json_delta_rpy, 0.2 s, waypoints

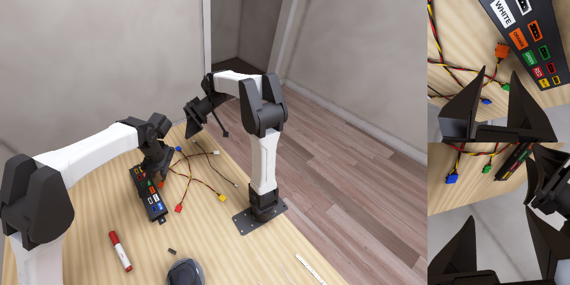R 410 -192 933, 10 85 -52, -80 38 47, 75. L 326 -30 857, 18 -12 -97, 64 77 2, 38. Camera -90 -37 1444, 60 -31 -74, -47 -88 0

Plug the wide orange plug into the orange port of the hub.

{"left": {"position": {"x": 0.2, "y": 1.0, "z": -3.5}, "rotation": {"roll": 0.4, "pitch": 0.6, "yaw": -1.1}, "grip": 0.47}}
